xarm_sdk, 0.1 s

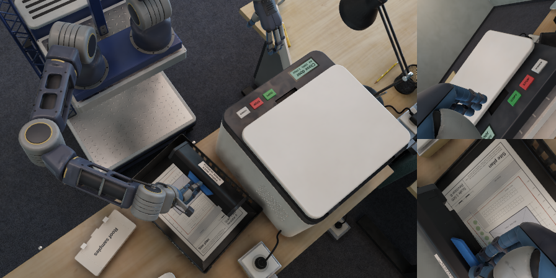R 778 -49 159, -14 95 -27, 16 -25 -96, 0, tips 13 34 104, 17 45 105, 1 44 105, -11 42 101. L 579 272 410, 0 0 -100, -100 0 0, 81, tips 13 10 103, 18 -89 104, 3 -89 105, -11 -90 102. Camera 998 -248 1247, -28 26 -92, 56 83 6
right.set_servo_cartesian([778.2, -48.9, 159.1, -105.8, -6.7, 10.4])
right.set_gripper_position(0)
right.move_thumb(12.7, 34.0, 103.8)
right.move_index(16.9, 45.1, 104.9)
right.move_middle(1.3, 43.9, 104.9)
right.move_ring(-10.8, 42.1, 101.4)
left.set_servo_cartesian([579.2, 272.3, 410.2, 179.9, 0.0, -90.0])
left.set_gripper_position(850)
left.move_thumb(12.6, 10.3, 103.3)
left.move_index(17.8, -89.0, 104.3)
left.move_middle(3.4, -89.5, 105.3)
left.move_ring(-10.6, -90.1, 102.1)

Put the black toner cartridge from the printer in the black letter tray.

right.set_servo_cartesian([778.0, -49.1, 157.6, -105.4, -6.6, 10.2])
right.move_thumb(14.9, 69.1, 80.8)
right.move_index(16.1, 22.6, 92.3)
right.move_middle(4.3, 31.0, 97.7)
right.move_ring(-10.4, 40.6, 100.8)
left.set_servo_cartesian([579.3, 272.1, 410.2, 179.9, 0.0, -90.0])
